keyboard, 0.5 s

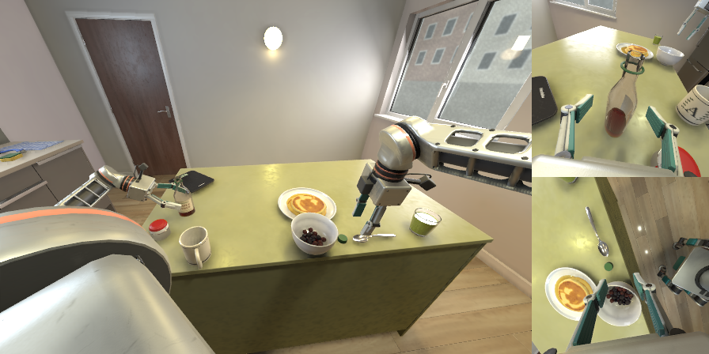R 287 374 393, 2 99 17, -2 17 -99, 56. L -366 458 620, 87 47 17, 19 0 -98, 110. Camera 545, 0 50 87, 100 0 0

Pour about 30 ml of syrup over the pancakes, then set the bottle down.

L> a67 r41 s13 x1
